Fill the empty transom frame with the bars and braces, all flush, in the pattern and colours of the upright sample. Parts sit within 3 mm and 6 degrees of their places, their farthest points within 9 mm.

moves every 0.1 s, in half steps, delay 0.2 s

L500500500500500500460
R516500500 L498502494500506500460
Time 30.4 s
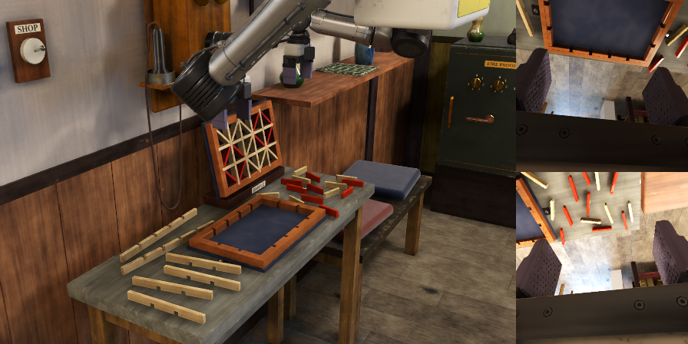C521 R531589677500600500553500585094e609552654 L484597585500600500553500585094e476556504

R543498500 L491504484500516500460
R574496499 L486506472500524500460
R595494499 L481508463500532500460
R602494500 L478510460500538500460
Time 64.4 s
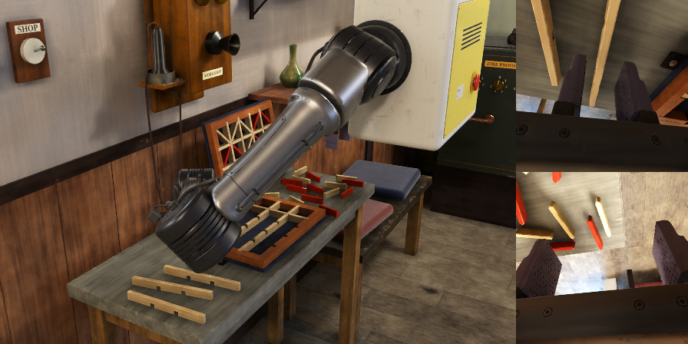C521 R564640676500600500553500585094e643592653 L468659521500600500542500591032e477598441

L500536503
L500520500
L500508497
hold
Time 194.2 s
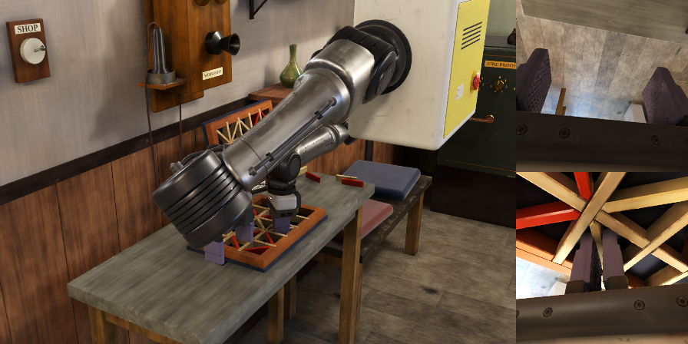C521 R514666573500600499477500597007e566611637 L486638499501600501552499585094e481576418

hold
hold
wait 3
R500476500
R501454507500502500500
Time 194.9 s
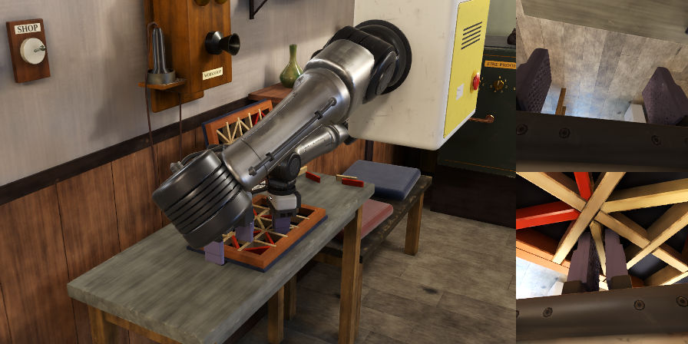C521 R514666573500600499477500597011e566611637 L486638499501600501552499585094e481576418

R508456533503510500500
R519472563504522499500
R529488590504530499500
R534496601506534500500
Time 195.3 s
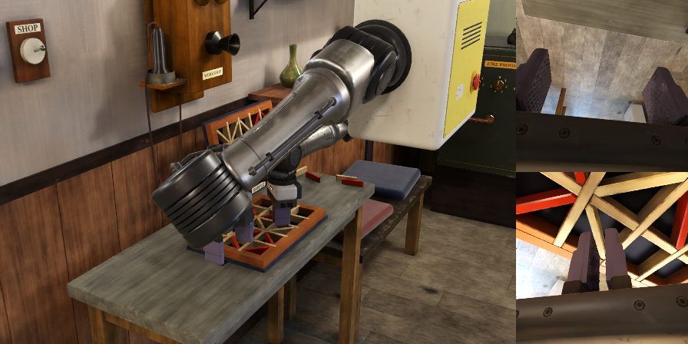C521 R515659576499600500480500598011e567609640 L485638499501600501552499585094e481576418

R533500607507536502500
R533500607507536499500e569468551
R533500607507536499500e565464546
R532500608507536499500e566464541
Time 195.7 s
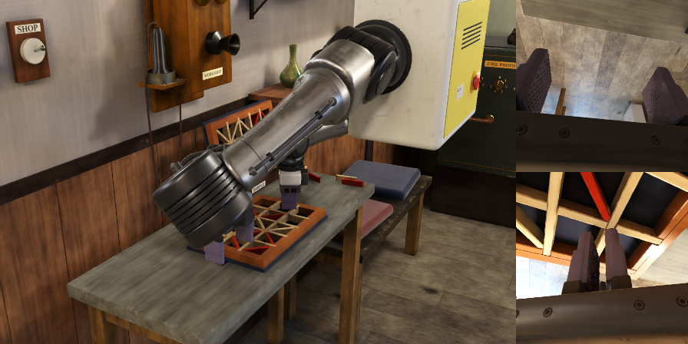C521 R522657596500600504504496600011e581604651 L486638499501600501552499585094e481576418

R535500608506536498500e566466535
R536500607506536498500e562464531
R535500606506536498500e556464527
R535500606506536498500
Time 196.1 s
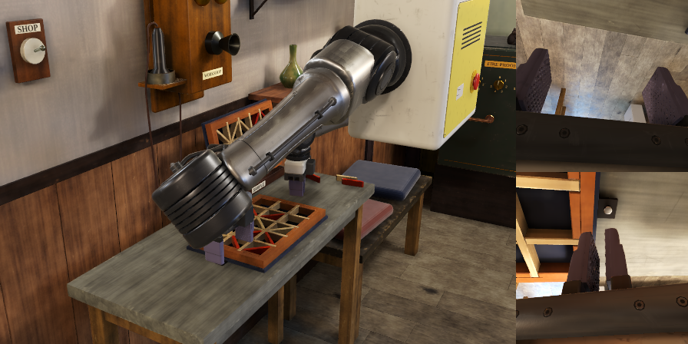C521 R529657619503600508530491595011e595597660 L486638499501600501552499585094e481576418

R533500607507536496500
R535500606507536496500
R535500606504536496500
R535502606504536496500
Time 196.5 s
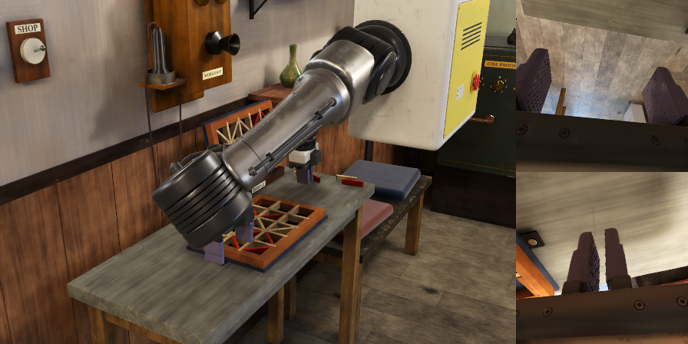C521 R536657642508599512554486583011e606589665 L486638499501600501552499585094e481576418

R532506600504534496500
R529510587504530496500
R521516559503522497500
R512520535503514497500
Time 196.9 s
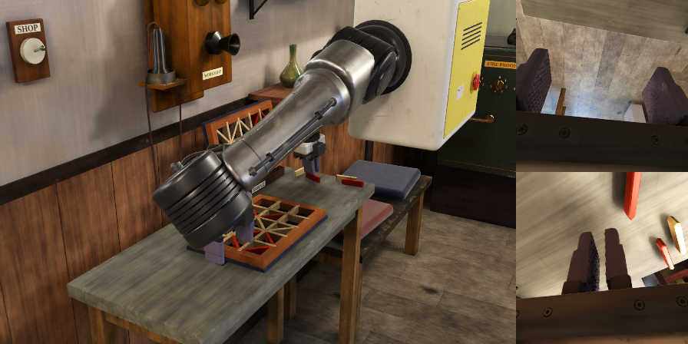C521 R543658664514598512573482566011e613584667 L486638499501600501552499585094e481576418

R505514514501508499500
R501506504
hold
hold
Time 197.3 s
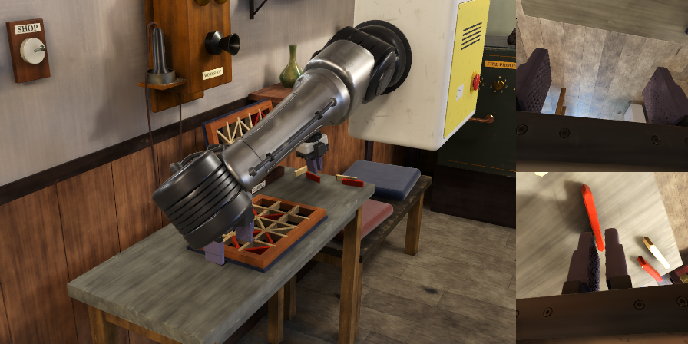C521 R547661674517598512580479556011e614584667 L486638499501600501552499585094e481576418

R496504501500498500513e491496502
R494508502
R491510505500500500500
R493510507
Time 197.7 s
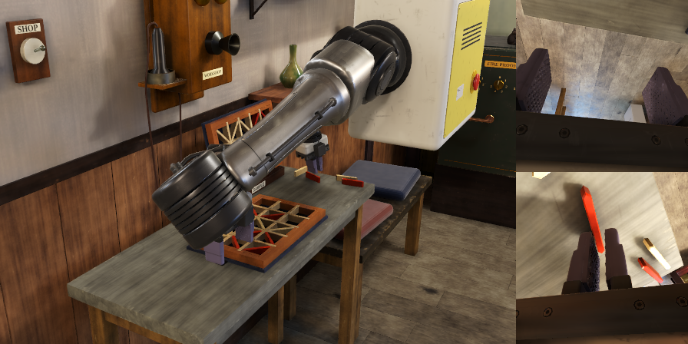C521 R547662674517598512580479556011e614584667 L486638499501600501552499585094e481576418

R493510507
R495510507
R500518506
R503524503
